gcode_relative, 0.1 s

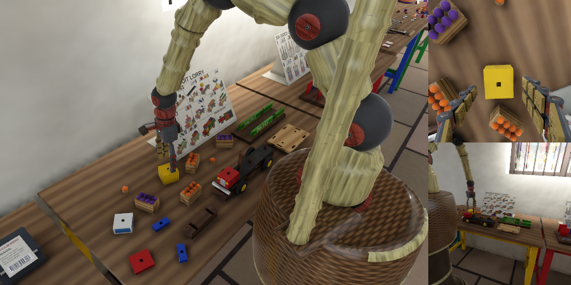R 568 203 88, 1 0 -100, 100 -8 1, 80. Base. Camera -237 570 871, 64 -46 -62, -55 -83 4

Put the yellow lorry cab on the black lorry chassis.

G91 G1 X-0.4 Y-0.2 Z-4.8
